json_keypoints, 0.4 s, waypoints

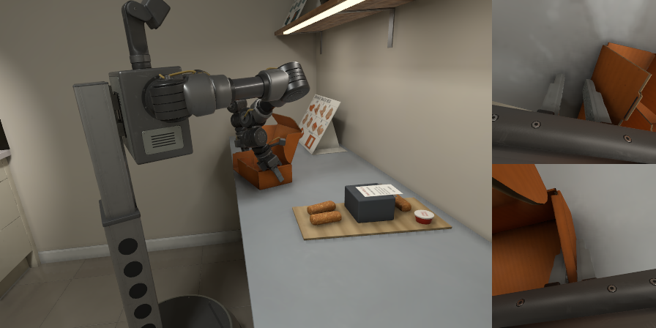R 493 -100 32, 47 -4 -88, -8 -100 0, 8. L 515 231 17, -1 -21 -98, -7 -97 21, 27. Base. Camera -138 -1092 490, 42 85 -31, 88 -46 -8
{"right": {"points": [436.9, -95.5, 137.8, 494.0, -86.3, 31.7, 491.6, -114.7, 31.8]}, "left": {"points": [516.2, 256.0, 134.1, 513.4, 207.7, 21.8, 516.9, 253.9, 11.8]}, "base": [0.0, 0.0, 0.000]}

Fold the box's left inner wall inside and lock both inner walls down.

{"right": {"points": [438.7, -96.9, 122.8, 498.1, -93.2, 18.1, 496.3, -113.5, 18.4]}, "left": {"points": [499.8, 254.3, 157.8, 512.8, 190.5, 54.2, 516.2, 235.7, 38.0]}}
